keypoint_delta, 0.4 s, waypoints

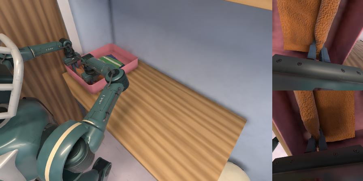R -273 680 707, -6 99 11, 70 -4 72, 7. L -428 680 854, 8 100 -3, -70 3 -72, 9. Base. Camera 1475, 1 72 69, 100 -2 0

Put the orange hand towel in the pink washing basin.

R500498499486500487507501509 L499500499482499482511499513
